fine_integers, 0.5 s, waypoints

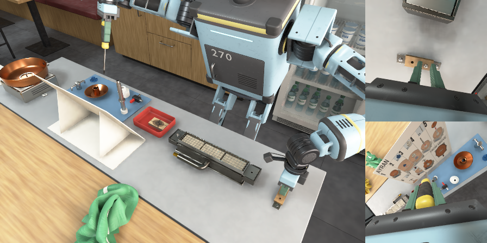R 394 -408 380, 32 1 -95, -46 -87 -16, 29. L 387 374 23, -1 0 -100, -100 1 1, 21. Base. Camera 1006 387 802, -60 -43 -67, -57 82 -1
39427,-40781,38032,-29162,7540,-4836,2895,38735,37433,2288,22050,-22213,-98,2113,0,0,0

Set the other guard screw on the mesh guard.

39421,-40783,38081,-29158,7540,-4843,32,38728,37399,1813,22038,-22276,-54,0,23,-11,-3
